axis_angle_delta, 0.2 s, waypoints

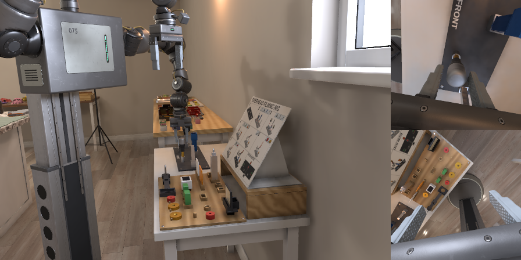R 456 28 508, 0 0 -100, 0 -100 0, 110. L 117 556 121, 1 0 -100, 77 64 0, 43. Base. Camera 1091 -810 512, -53 82 -20, 84 54 -4

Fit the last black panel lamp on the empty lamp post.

right position: 0.0 -0.1 0.0
left position: 1.4 -1.3 3.5
base: 0.0 0.0 0.0
